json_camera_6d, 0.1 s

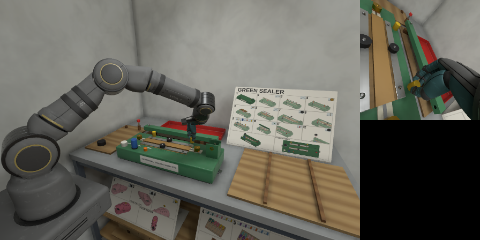R 54 77 795, 2 92 39, -25 -37 89, 10, tips 13 28 104, 20 50 106, 5 50 105. Base. Camera 437, -3 -94 -34
{"arm": {"position": [0.054, 0.077, 0.795], "rotation": [-0.969, 0.112, -0.221, -0.247, -0.374, 0.894], "gripper": 0.010, "thumb": [0.013, 0.028, 0.104], "index": [0.020, 0.050, 0.106], "middle": [0.005, 0.050, 0.105]}, "base": [0.000, 0.000, 0.000]}

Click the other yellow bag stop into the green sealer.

{"arm": {"position": [0.054, 0.081, 0.796], "rotation": [-0.969, 0.112, -0.220, -0.246, -0.374, 0.894], "gripper": 0.000, "thumb": [0.014, 0.041, 0.099], "index": [0.019, 0.043, 0.103], "middle": [0.005, 0.045, 0.103]}, "base": [0.000, 0.000, 0.001]}
